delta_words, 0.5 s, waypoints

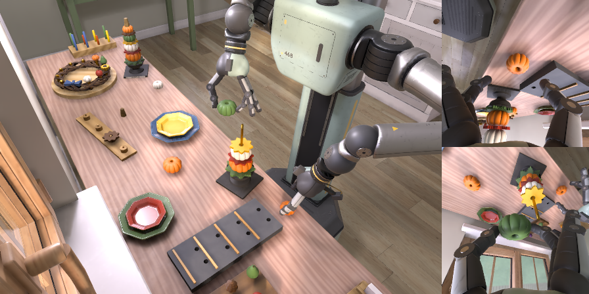R 15 548 767, -14 91 -40, 96 2 -29, 51, tips 0 -36 145, 23 89 140, 0 33 146, -23 78 145. L 202 777 609, -38 91 19, -45 0 -90, 86, tips 0 53 145, 23 -103 129, 0 -50 147, -23 -102 129. Base. Camera 839, -1 68 73, 100 1 0

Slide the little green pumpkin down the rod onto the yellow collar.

R right 43 up 5 near 35 tipaway 0 close 15t500509498i500500500m500486497r500500500 L right 0 open 1t500500500i500500500m500500500r500500500 B500500500
